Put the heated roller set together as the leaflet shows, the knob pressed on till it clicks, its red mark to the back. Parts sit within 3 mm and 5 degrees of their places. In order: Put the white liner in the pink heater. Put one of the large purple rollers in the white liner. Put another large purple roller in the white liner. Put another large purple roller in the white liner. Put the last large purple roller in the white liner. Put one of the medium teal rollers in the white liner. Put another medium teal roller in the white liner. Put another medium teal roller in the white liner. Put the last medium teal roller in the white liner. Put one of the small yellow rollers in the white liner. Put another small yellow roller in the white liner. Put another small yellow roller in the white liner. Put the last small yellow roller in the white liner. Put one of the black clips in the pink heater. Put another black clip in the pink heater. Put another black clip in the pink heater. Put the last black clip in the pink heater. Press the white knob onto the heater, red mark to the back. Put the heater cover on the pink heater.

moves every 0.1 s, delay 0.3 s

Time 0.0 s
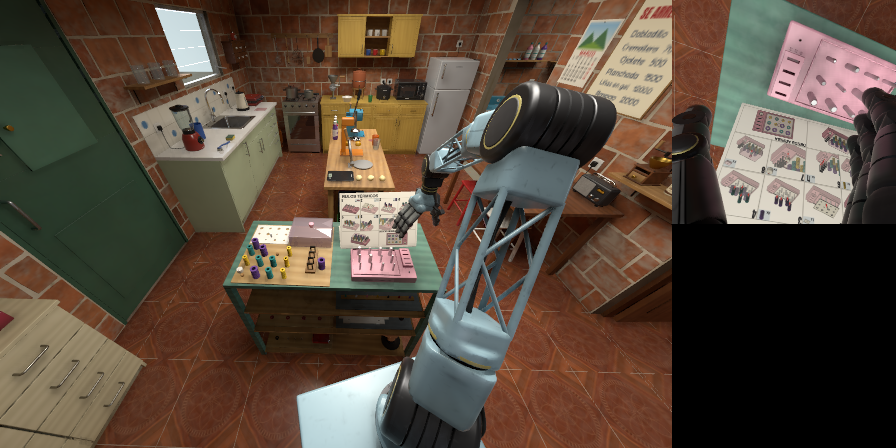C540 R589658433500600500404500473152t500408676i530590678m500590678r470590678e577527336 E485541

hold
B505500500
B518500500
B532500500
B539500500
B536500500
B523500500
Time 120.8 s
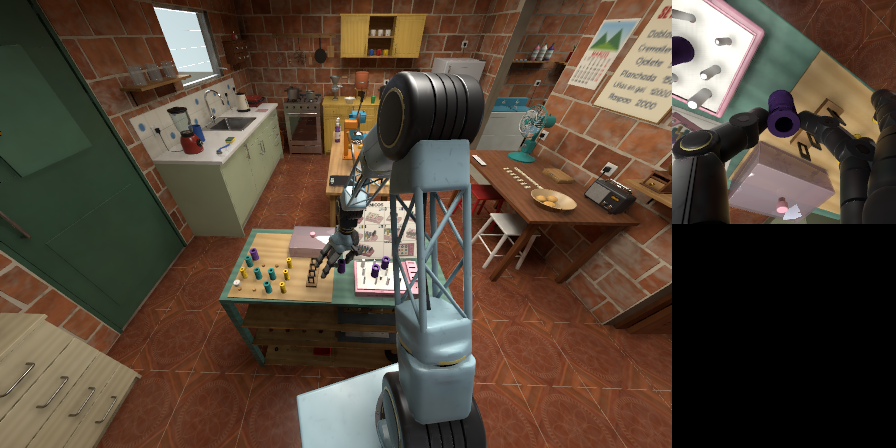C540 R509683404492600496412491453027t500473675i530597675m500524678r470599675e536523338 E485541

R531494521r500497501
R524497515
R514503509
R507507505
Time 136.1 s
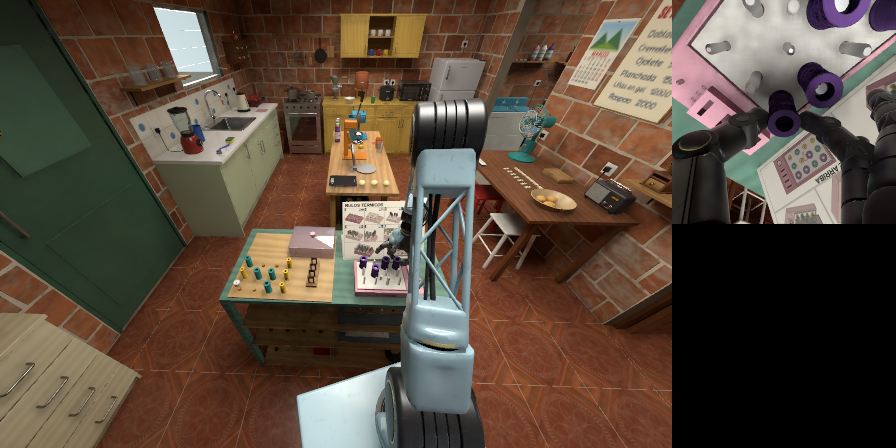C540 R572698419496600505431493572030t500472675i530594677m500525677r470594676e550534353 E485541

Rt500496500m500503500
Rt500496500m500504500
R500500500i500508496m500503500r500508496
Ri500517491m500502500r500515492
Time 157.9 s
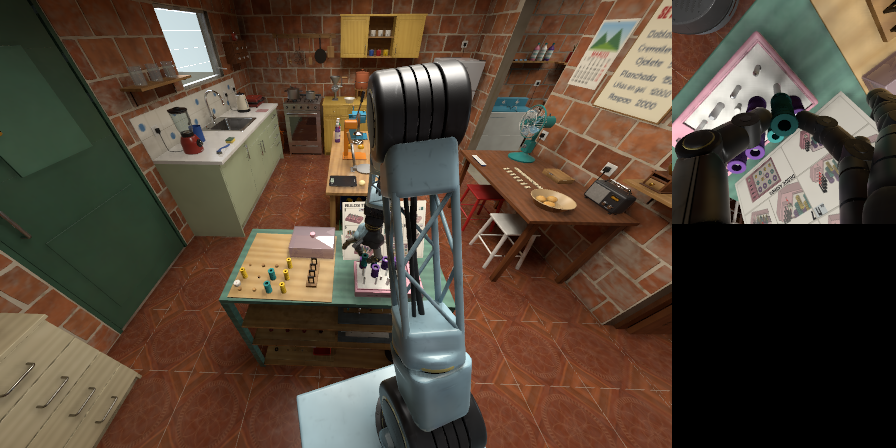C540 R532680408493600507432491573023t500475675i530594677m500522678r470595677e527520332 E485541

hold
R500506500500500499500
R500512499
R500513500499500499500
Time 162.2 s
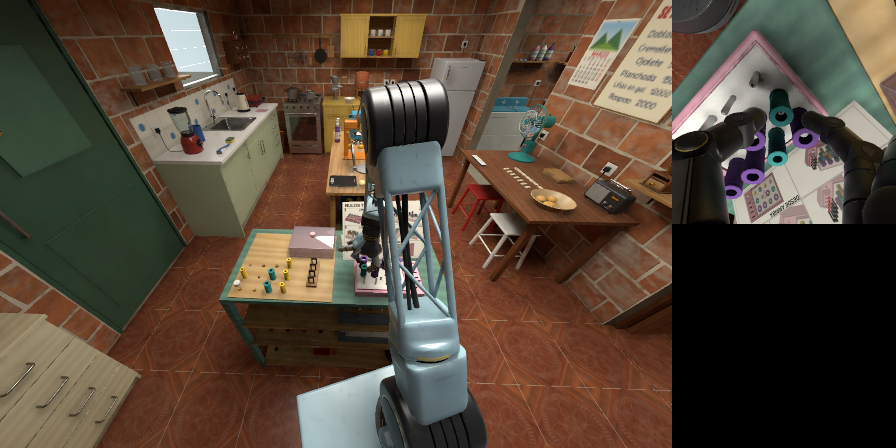C540 R531691408495600506432492573039t500468676i530624658m500530678r470623658e526526340 E485541

R447505502500504500500
R446506501500504500500e464509498
R446507501500504500500
R446506501500503500500
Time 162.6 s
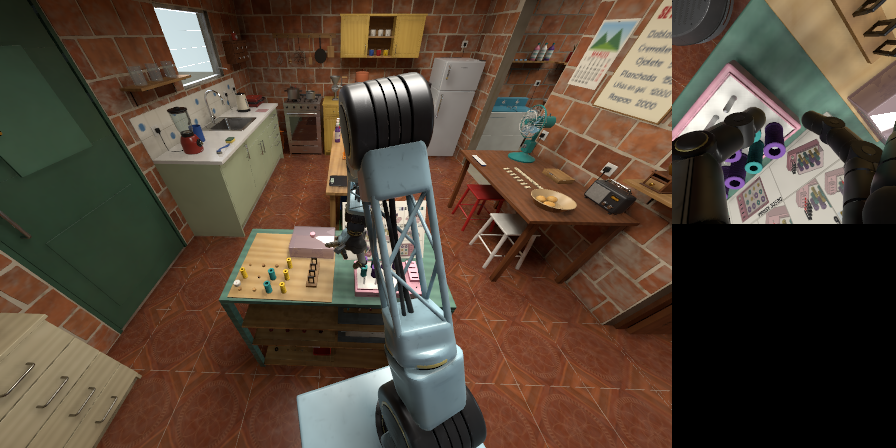C540 R514687408495600506435492576039t500468676i530623659m500530678r470624657e517524336 E485541

R447506501500503501500
R446506502501504501500
R446506501501504501500
R446506501500503501500
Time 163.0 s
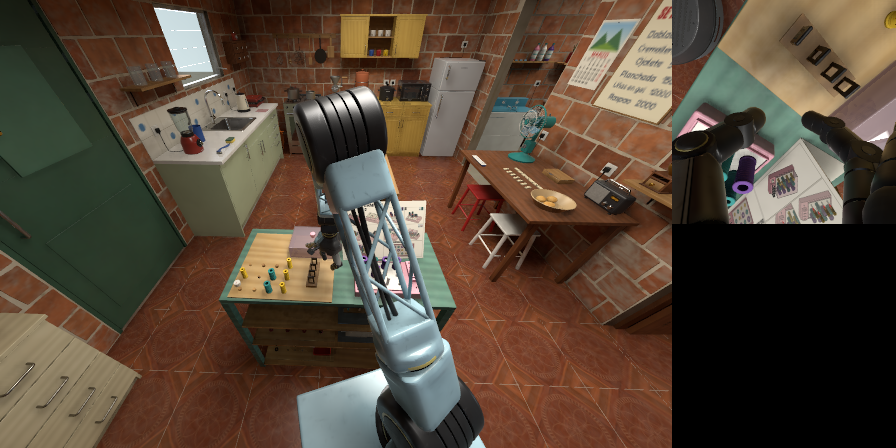C540 R490690409496600506440493579039t500468676i530623659m500530678r470624657e501529335 E485541

R447506501500503501500e467516494
R447506501501504500500e466517492
R446506501501504500500e469518493
R447506501500503501500e470519494
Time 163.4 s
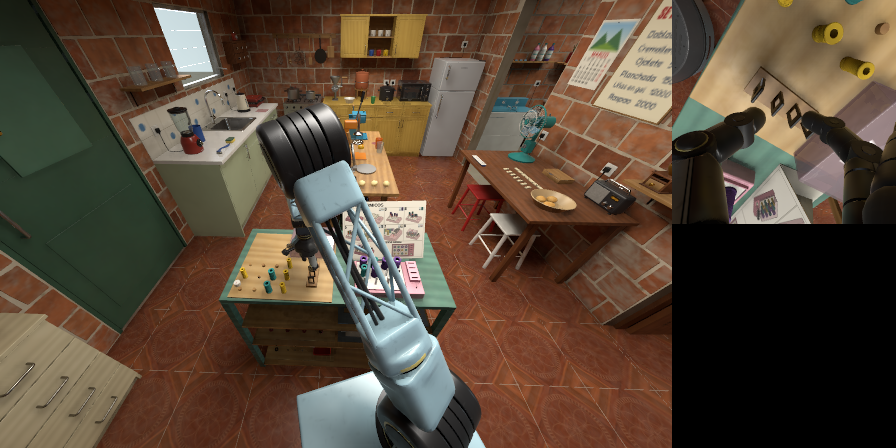C540 R466693409496600507444492583039t500468676i530623659m500530678r470624657e488535333 E485541

R449506502500503501500e472519494
R455506501501503501500
R464507500501503501500
R478509500
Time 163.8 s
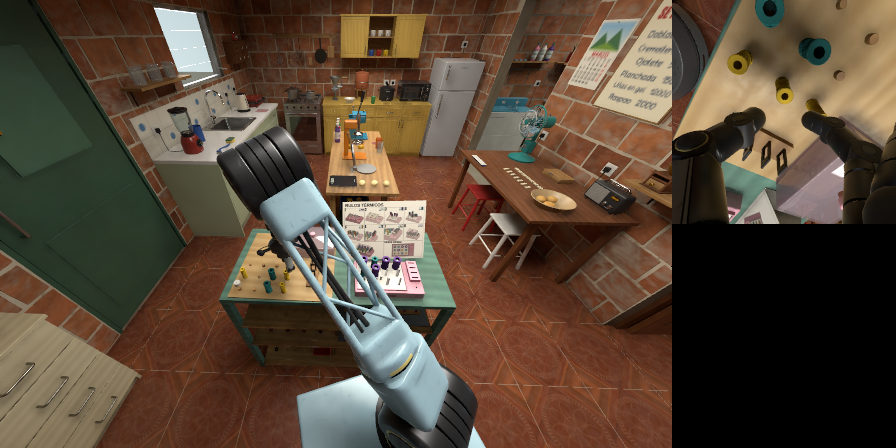C540 R443695410496600507449492586039t500468676i530623659m500530678r470624657e473543330 E485541

R489510501
R496507500
hold
hold
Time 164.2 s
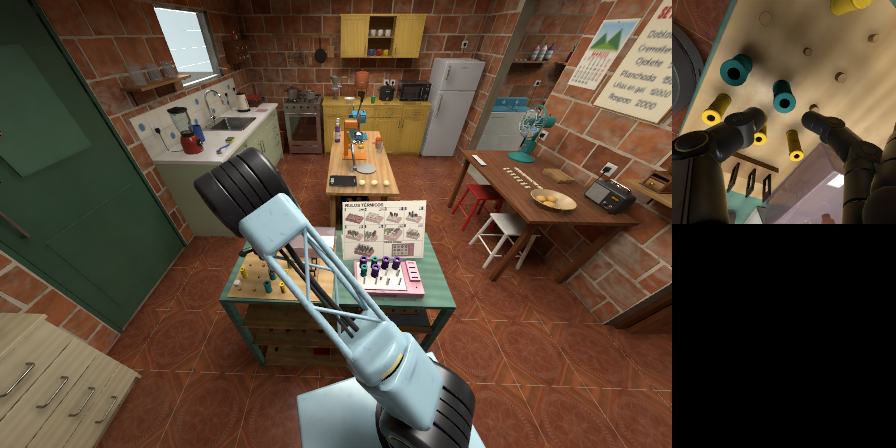C540 R427698410497600507453492588039t500468676i530623659m500530678r470624657e464550328 E485541

hold
R501505501
R501510501
R501513501
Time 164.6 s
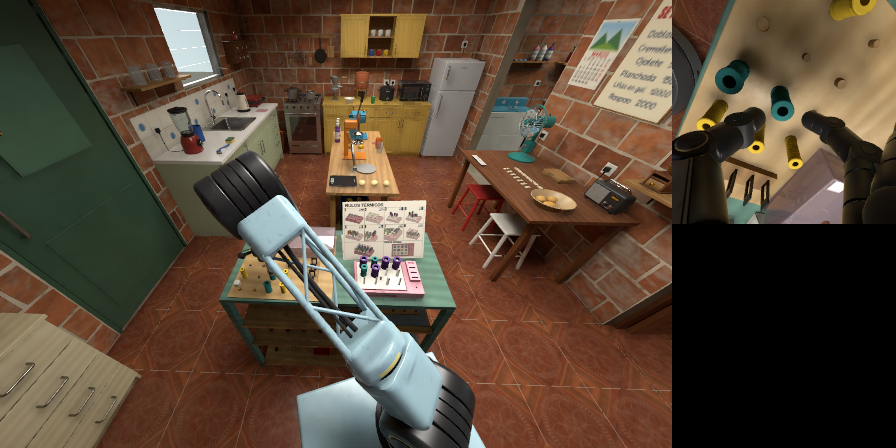C540 R426700410496600508453491588039t500468676i530623659m500530678r470624657e463551329 E485541

R501513501
R501511500
R500508500
R500505500
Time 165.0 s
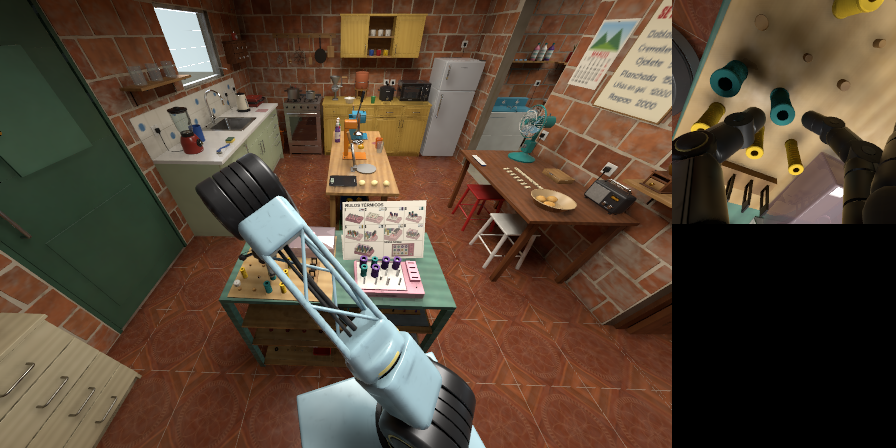C540 R426704410496600508453491588039t500468676i530623659m500530678r470624657e463553331 E485541

hold
hold
hold
Rt500503500i500502498m500497500
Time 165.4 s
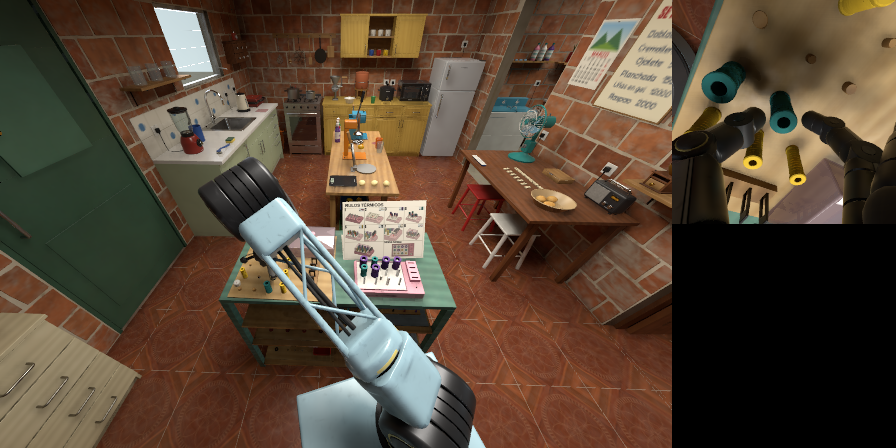C540 R426708411496600508453491588039t500468676i530623659m500530678r470624657e462555332 E485541

Rt500507500m500493500
Rt500510500m500495500
Rt500505500m500495500
Rt500505500m500495500
Rt500502499m500496499
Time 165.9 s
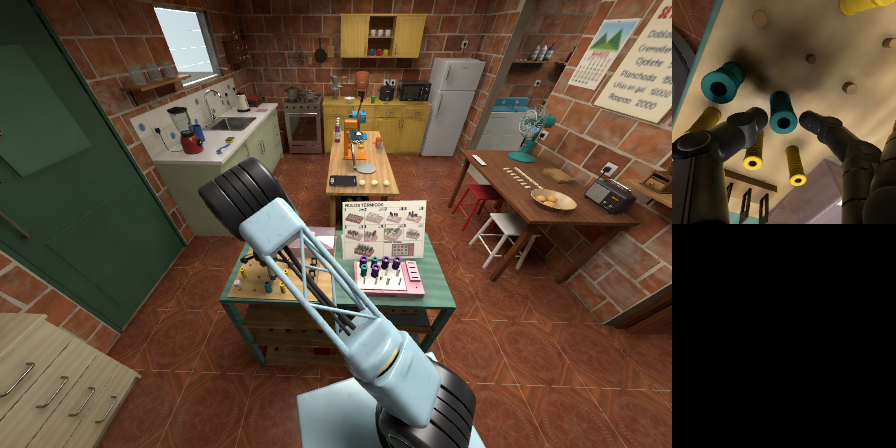C540 R426708410496600508453491588031t500472676i530622659m500526678r470624657e462555332 E485541

Rt500509497i500499500m500487495r500495504
Rt500514494i500496504m500479491r500493506
R500495500t500516494i500493506m500477491r500492506
R500486500t500516494i500493505m500477491r500492506
R502474500500501500500i500493505r500492506
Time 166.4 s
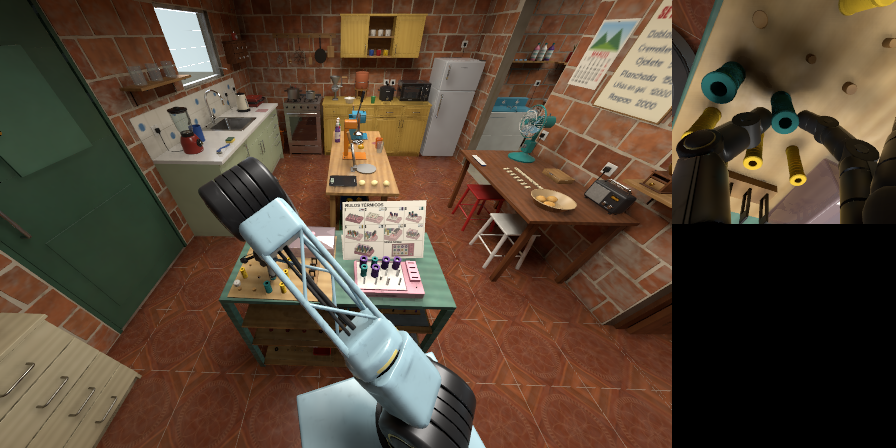C540 R426708410496600508453491588024t500476676i530621660m500523678r470623658e462555332 E485541

R505463500i500493505r500492505
R512458500500504500500i500493505r500492505e512476483
R523459500500507500500r500492505e514475482
R534467498500510500500i500499501r500492505
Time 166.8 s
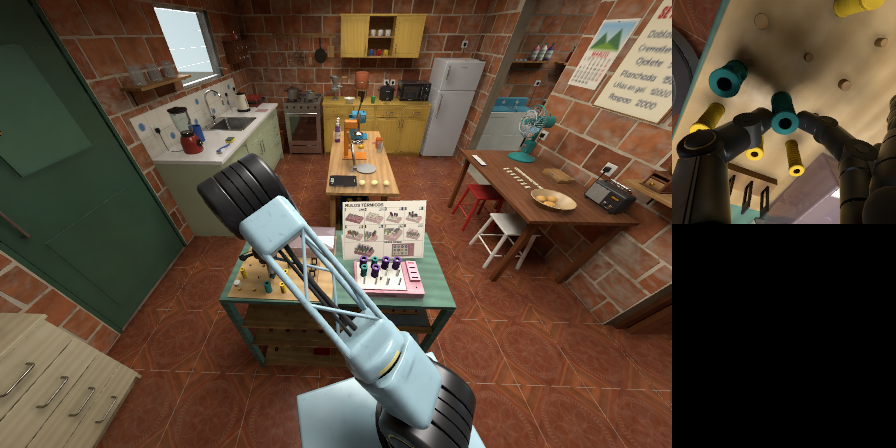C540 R426702410496600508453491588022t500477675i530612667m500522677r470613666e464552330 E485541

R544478499500514500500r500492505
R551487499499516499500r500493503
R553493499499516499500
R554496498500516499500
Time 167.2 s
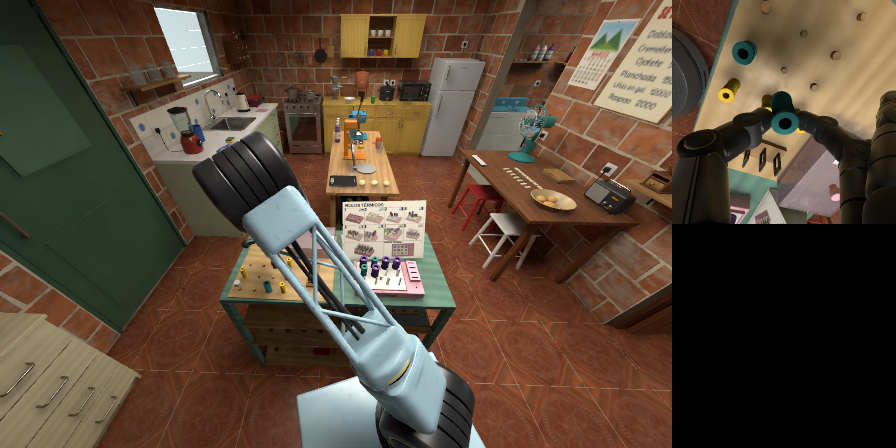C540 R436685410496600509462490592022t500477675i530606671m500522677r470603672e471540323 E485541

R555497498500517499500r500498501
R555497499499517499500e512491499
R554497499499517500500e512492500
R554497498500517499500
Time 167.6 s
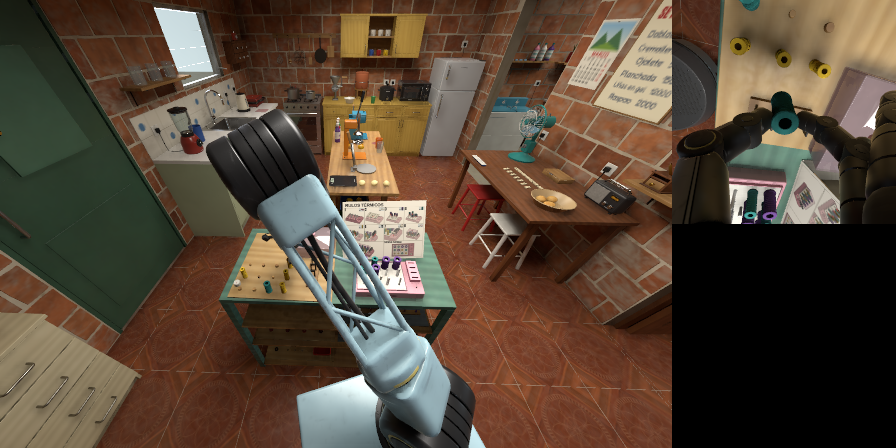C540 R458681410498600509486491599022t500477675i530606671m500522677r470596675e479533321 E485541

R554496498500517499500
R554496499500516499500
R554497499500516499500
R554497498500517499500
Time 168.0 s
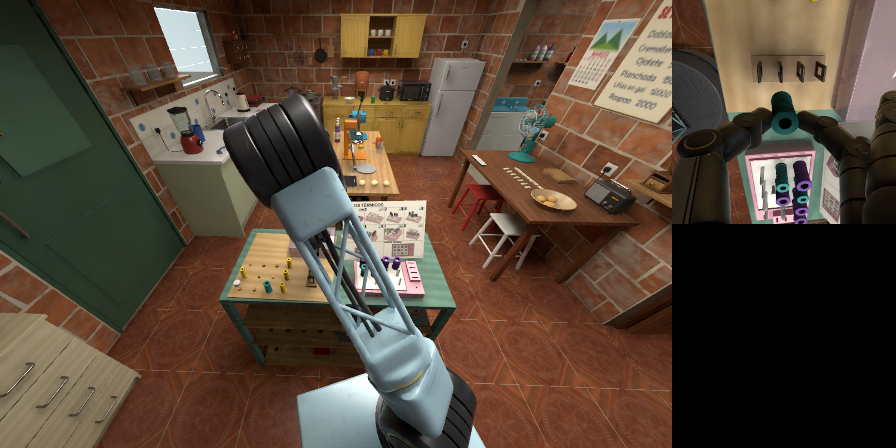C540 R482680409501600509512491599022t500477675i530606671m500522677r470595676e485529321 E485541

R554497498500517500500e511498506
R554497499500516500500
R554496499499516499500
R554496499499517499500
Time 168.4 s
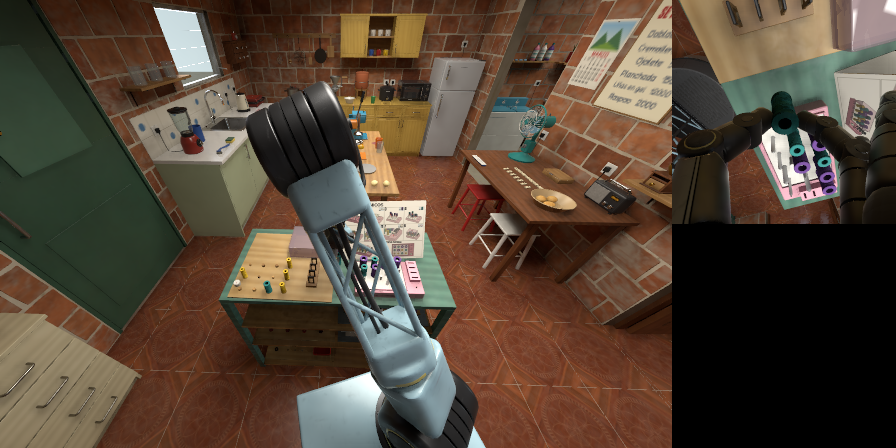C540 R506678408503600509537491593022t500477675i530606671m500522677r470595676e492526323 E485541

R554497498500517499500
R554497498500516499500
R554496498500516499500
R554496499500517499500e511505515
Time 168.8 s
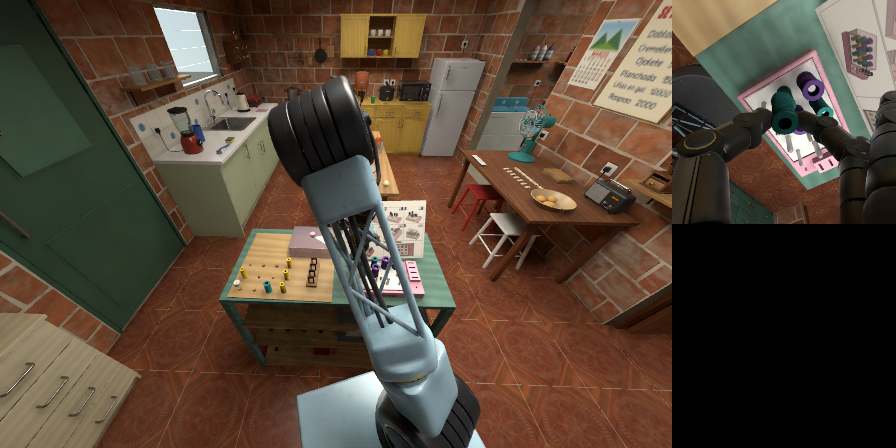C540 R530677408505600507559491580022t500477675i530606671m500522677r470595676e498526327 E485541

R553497499500517500500e510506517
R546500499500514500500
R538505499500511499500
R525511499500507499500
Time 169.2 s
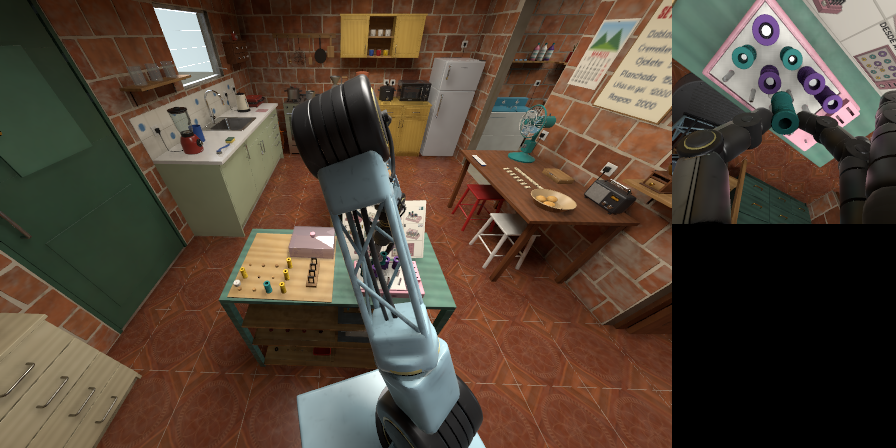C540 R554675407507600505577491563022t500477675i530606671m500522677r470595676e505526333 E485541

R512515500500504499500
R505512500
R501506499
hold
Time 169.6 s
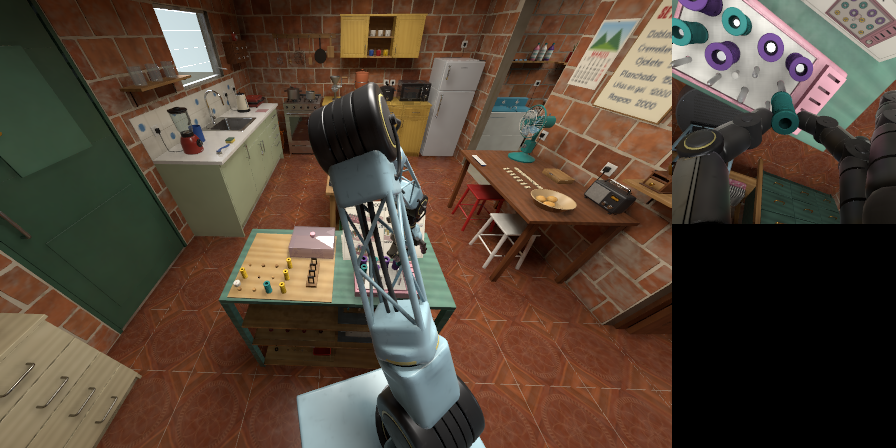C540 R570678407508600504587491548022t500477675i530606671m500522677r470595676e509530341 E485541

hold
hold
R499503501500500501500
R498507501501500502500
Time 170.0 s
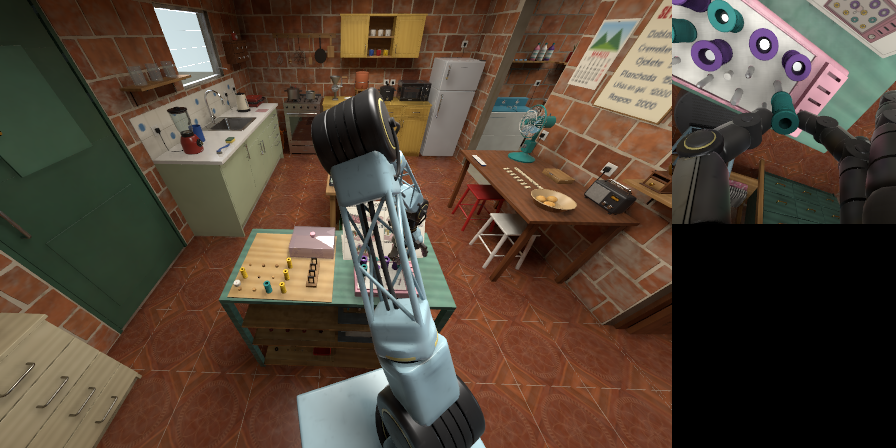C540 R572681407509600504588491547022t500477675i530606671m500522677r470595676e510532343 E485541

R499510501
R500511500
R499510500
R500510500
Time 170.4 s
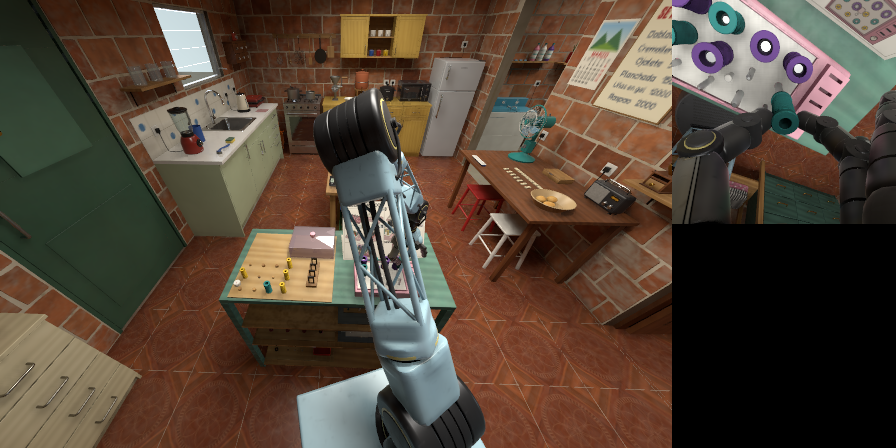C540 R571683407507600504588492547022t500477675i530606671m500522677r470595676e511532344 E485541

R500513500
R500517500
R500519500
R500518500
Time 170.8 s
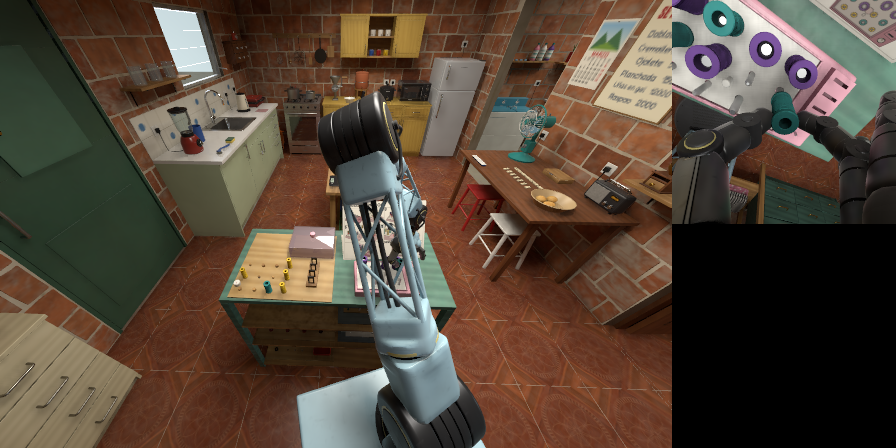C540 R571687407507600504588492547022t500477675i530606671m500522677r470595676e512534347 E485541

R500514500
R500509500
R500504500
hold
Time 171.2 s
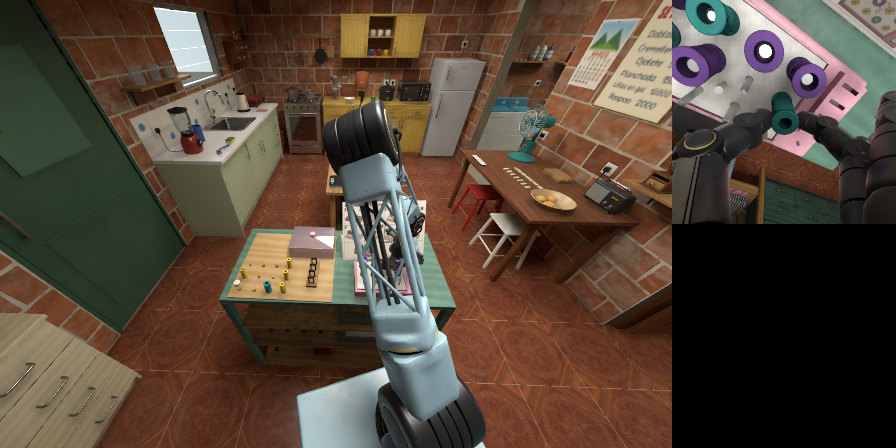C540 R571695407507600504588492547022t500477675i530606671m500522677r470595676e514538352 E485541

hold
Rt500512496m500483494
Rt500504499i500501500m500494498
Rt500499500m500501500
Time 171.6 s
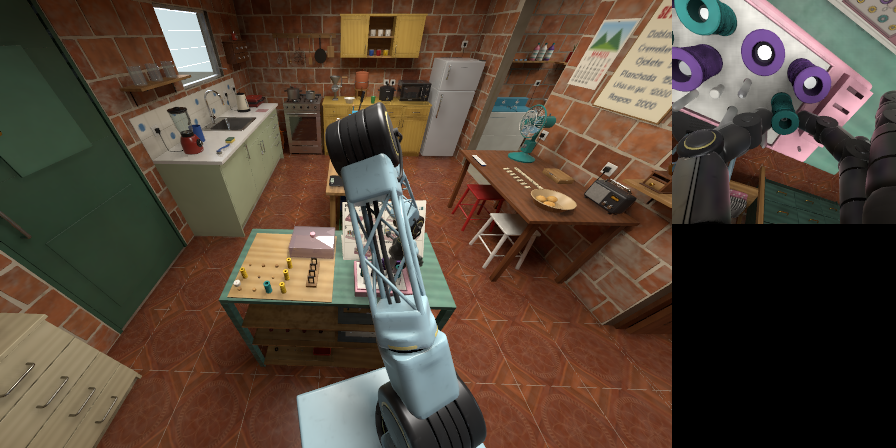C540 R571698407507600504588492547022t500477675i530606671m500522677r470595676e515539353 E485541

hold
Rt500499500i500500501
Rt500499500i500500501m500500499
Rt500497500i500499501m500502500
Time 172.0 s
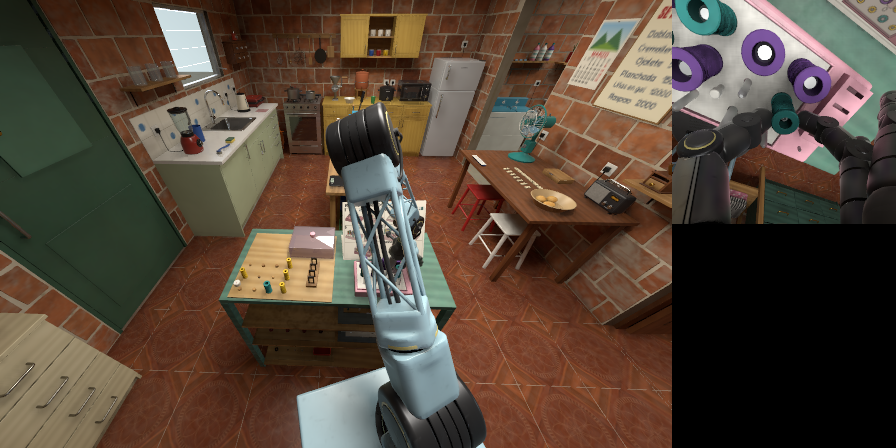C540 R571698407507600504588492547024t500476675i530606671m500523677r470595676e515539353 E485541

Rt500494500i500506496m500505500r500510495
Rt500494500i500511492m500505501r500517491
Ri500513490r500519488
R500499500r500516489
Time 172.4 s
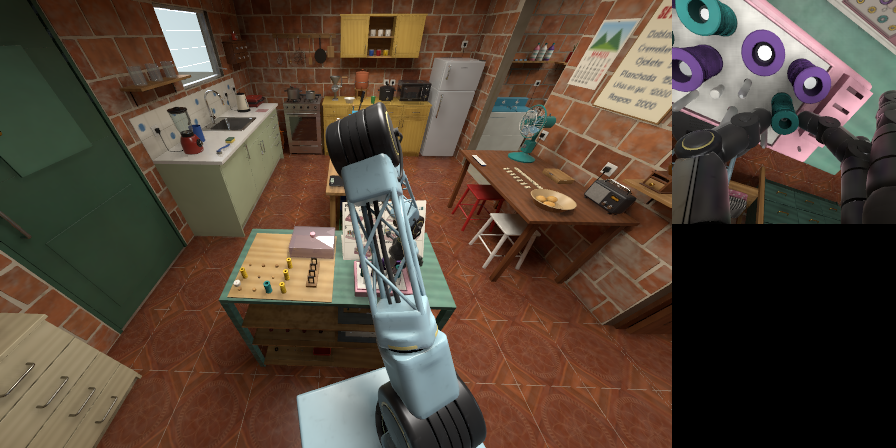C540 R571698407507600504588492547027t500474676i530605672m500525677r470595676e515539353 E485541

R500491500r500513490
R499482500r500509493e491494490
R493475499500501500500i500505496r500506495e485491483
R484473498499503500500i500505496e482488479
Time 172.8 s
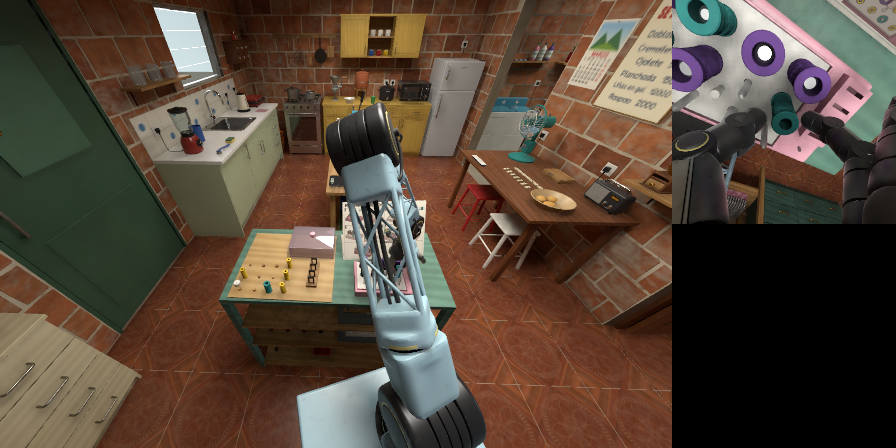C540 R571698407507600504588492547038t500468676i530615665m500529678r470614665e515538353 E485541

R473480497499506500500i500505496e476492479
R462490497500508500500i500505495
R453499496500509500500i500505496
R449503495499510500500
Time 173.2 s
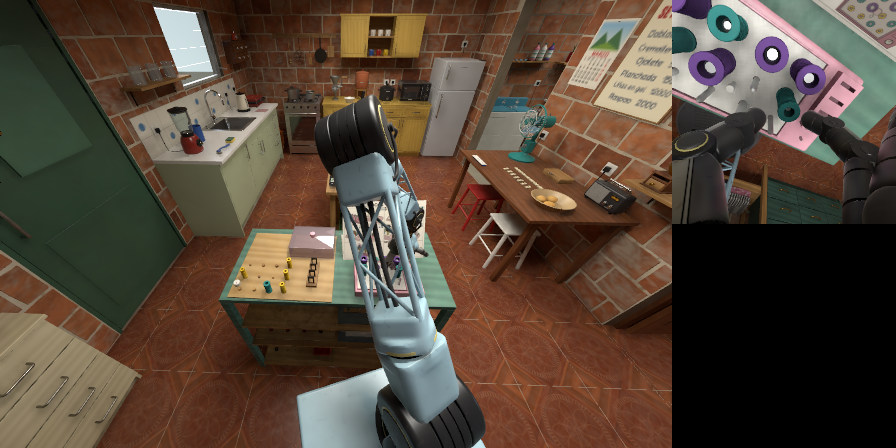C540 R568688407507600504589492545038t500468676i530619662m500529678r470624658e509534346 E485541

R448505495499511500500
R448505496500510500500i500504496e461509483
R448505496500510500500e462510482
R448505496500510500500e465511482
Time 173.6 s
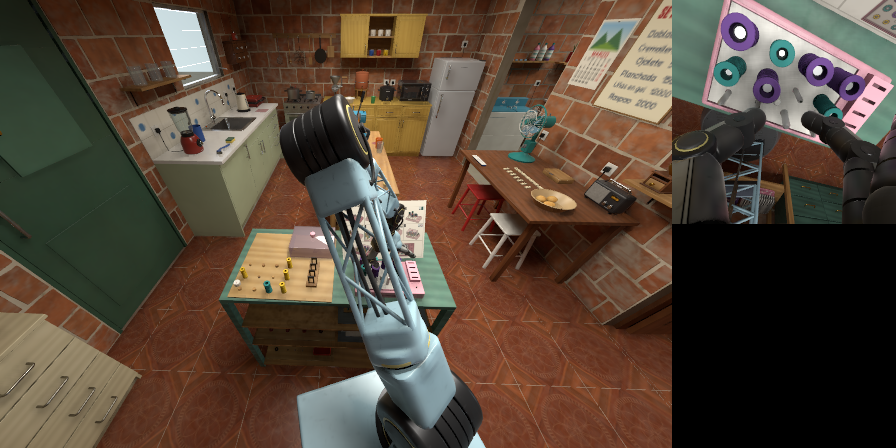C540 R549686405507600503594492532038t500468676i530621660m500529678r470624657e496534338 E485541

R448505496500510500500i500504496
R449505495500510500500
R449505495500510501500
R449505495500510501500
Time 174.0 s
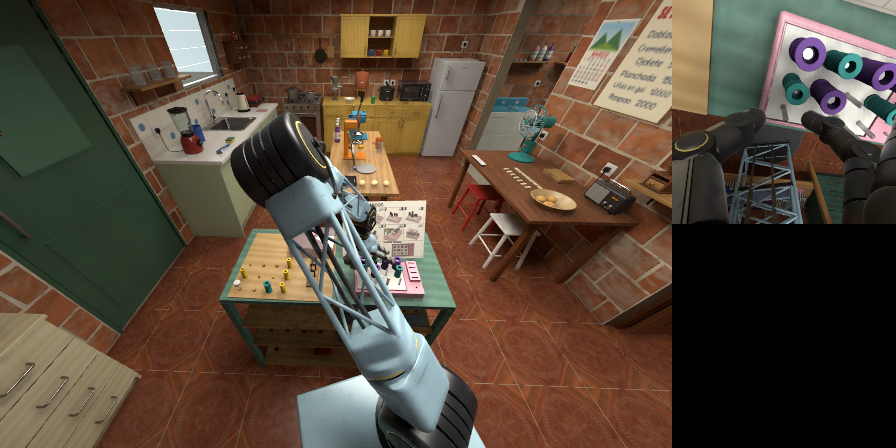C540 R526688403508600502598491516038t500468676i530622660m500529678r470624657e479538330 E485541

R448505495500510500500
R448505495500510500500e470517480
R448504496499510501500e472517480
R449505496499511501500
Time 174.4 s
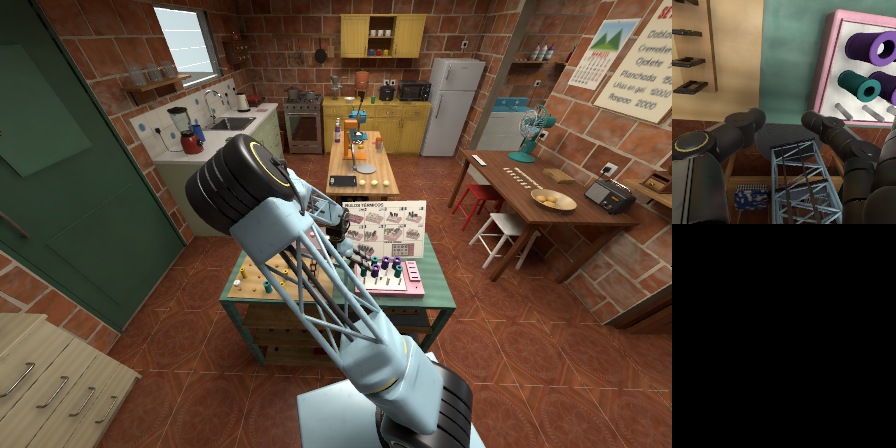C540 R503690401509600501600491501038t500468676i530622660m500529678r470624657e466543321 E485541

R450505496500511501500
R449504495500510501500
R448504495500510500500
R448505496500510500500e479520483
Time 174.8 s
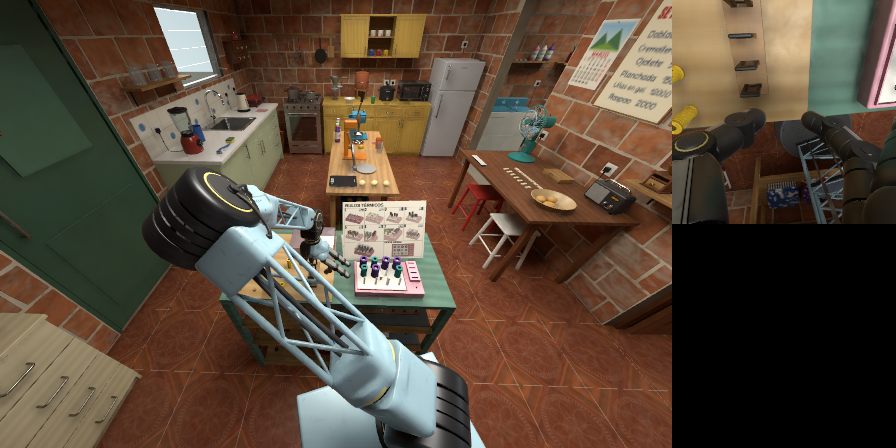C540 R480692399509600498598491484038t500468676i530622660m500529678r470624657e453551312 E485541

R449505495500510501500e481520484
R449505495500510501500
R450504496500510501500
R451505496500509501500
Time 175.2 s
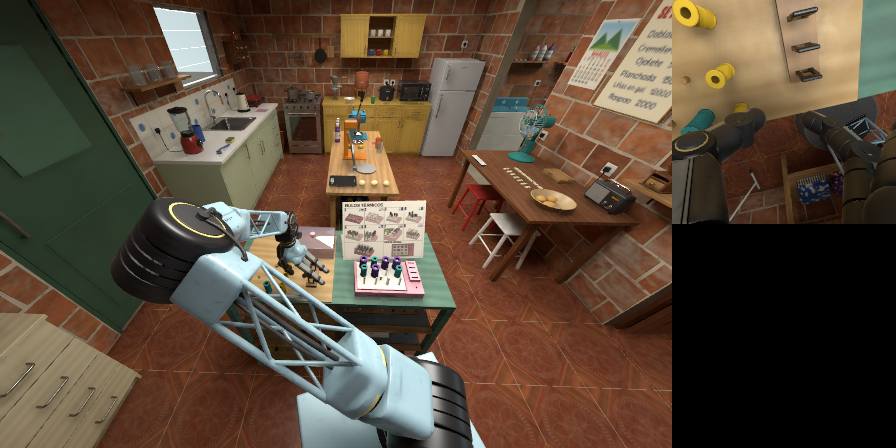C540 R457694396509600497594491468038t500468676i530622660m500529678r470624657e444559304 E485541

R457505496500508501500
R466505497500507501500e489516493
R479508498500505501500e491514497
R490510499
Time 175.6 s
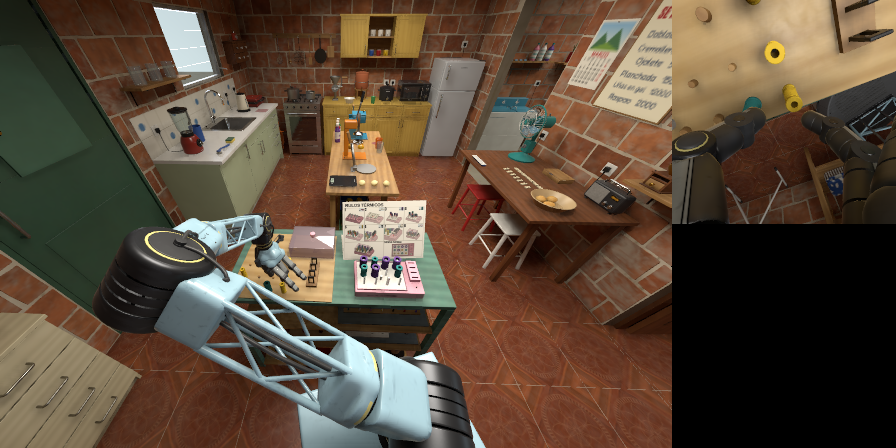C540 R435696394508600496588491454038t500468676i530622660m500529678r470624657e437567299 E485541

R497507500
hold
hold
hold
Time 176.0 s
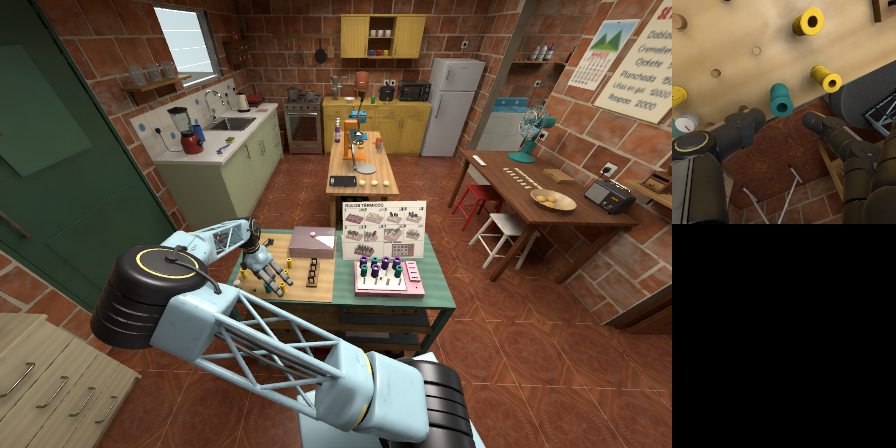C540 R425700393508600495585491447038t500468676i530622660m500529678r470624657e433574297 E485541

hold
hold
R501499501
hold
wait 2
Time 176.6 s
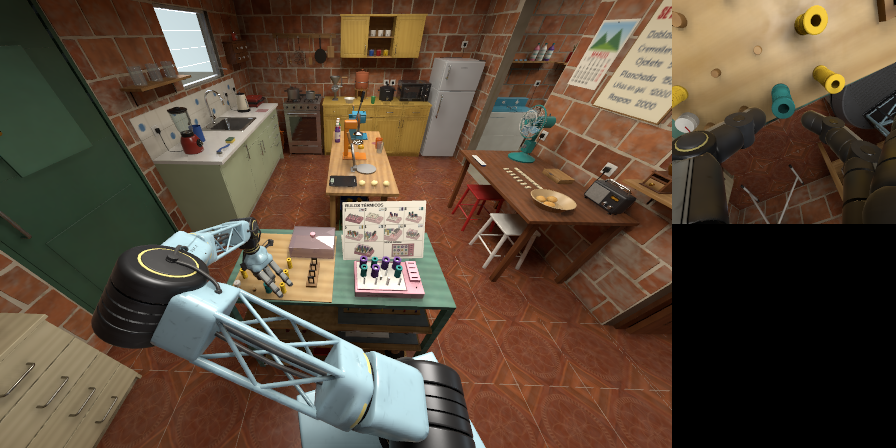C540 R424700393507600495585491448038t500468676i530622660m500529678r470624657e433574297 E485541

R501505500
R501511500
R501514500
R501513500501500499500
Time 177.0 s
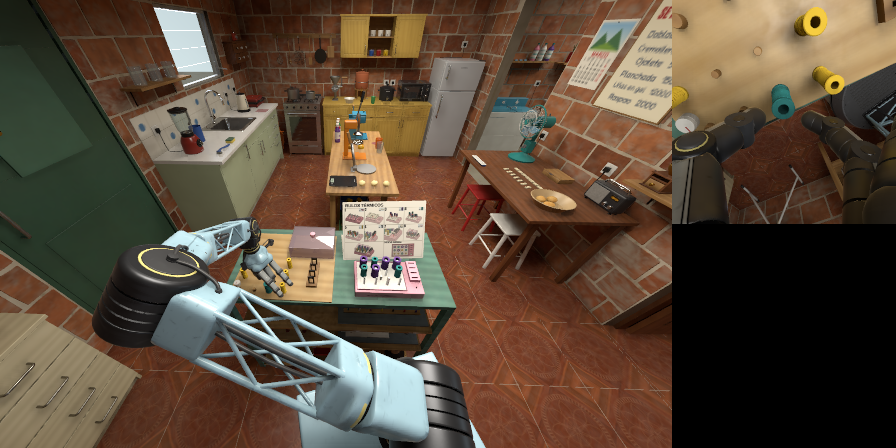C540 R425700393507600495585491448038t500468676i530622660m500529678r470624657e433574297 E485541

R501512499
R500510499500500500500
R500505500
hold
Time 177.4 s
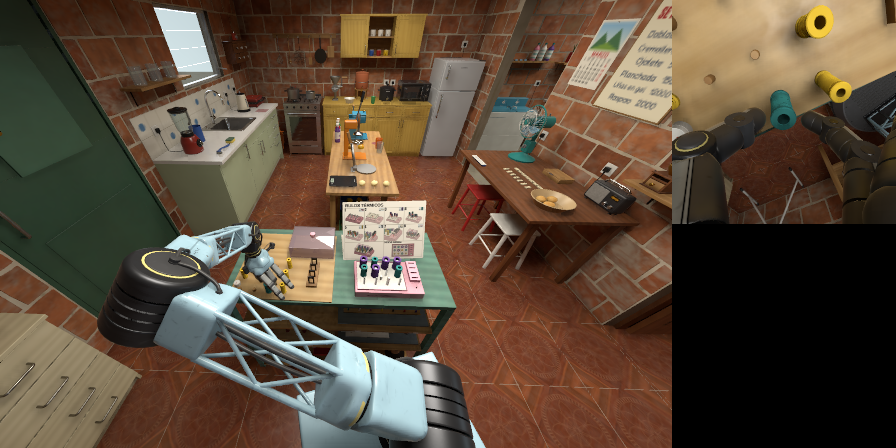C540 R425706393508600496585491448038t500468676i530622660m500529678r470624657e432576298 E485541

hold
hold
hold
Rt500503500i500503497m500496500
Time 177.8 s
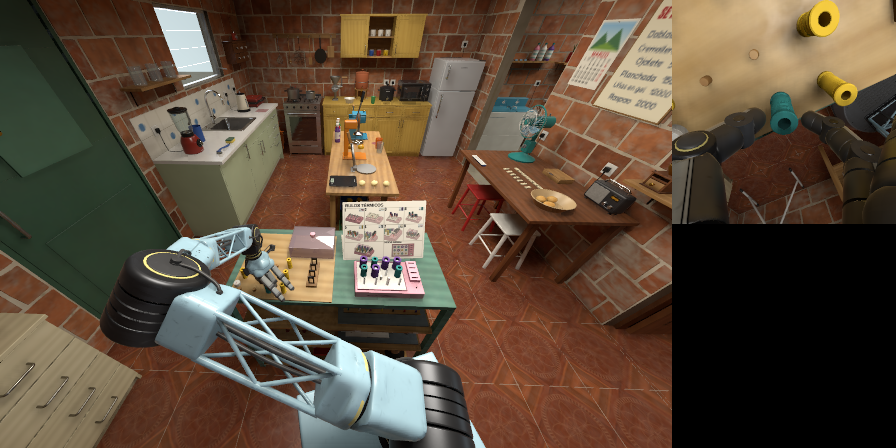C540 R425708393508600496585491448038t500468676i530622660m500529678r470624657e432578299 E485541

Rt500506500m500495500
Rt500510500m500495500
Rt500504500m500495500
Rt500504500m500495500
Rt500502499m500495498
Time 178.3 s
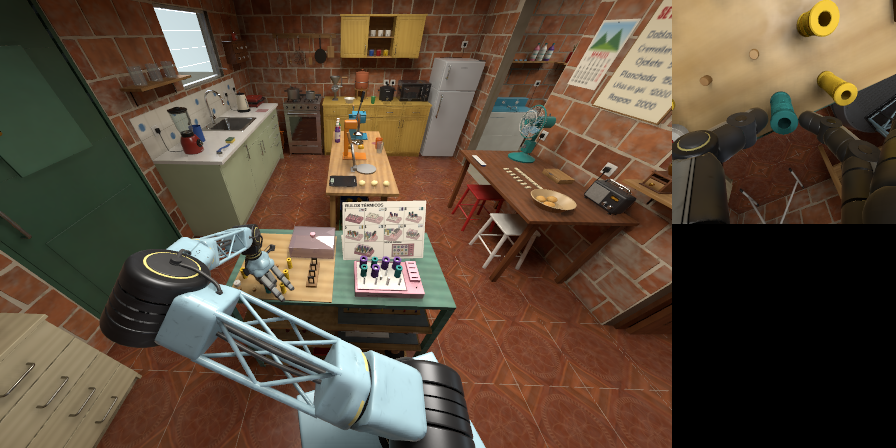C540 R425708393508600496585491448031t500471676i530621660m500526678r470624657e432578299 E485541

Rt500509497i500501499m500487495r500495504
Rt500514494i500497503m500479491r500493506
R500495500t500516494i500493505m500478491r500492506
R500487500i500492506m500477491r500492506
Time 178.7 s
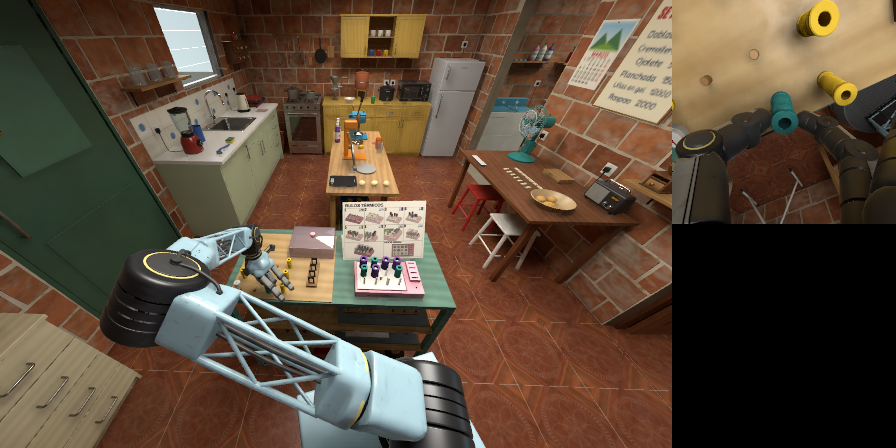C540 R425708393508600496585491448024t500475676i530621661m500523678r470624657e432578299 E485541

R502475500i500492506r500492506
R504465500500501500500i500492505r500492505e507482491
R512460500i500494504r500492505e510478490
R522460500500502500500r500492505e513474493
